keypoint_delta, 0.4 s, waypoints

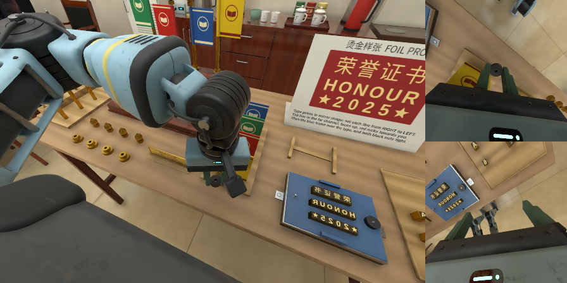R 427 255 -7, 1 100 1, 75 0 -66, 110. L 7 342 184, -1 100 0, -100 -1 -3, 25. Base. Head 23 49. Camera 438, 0 75 66, 100 0 0

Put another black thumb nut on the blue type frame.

R500501500500500500500500500 L613511478517500483490499516 B500500500
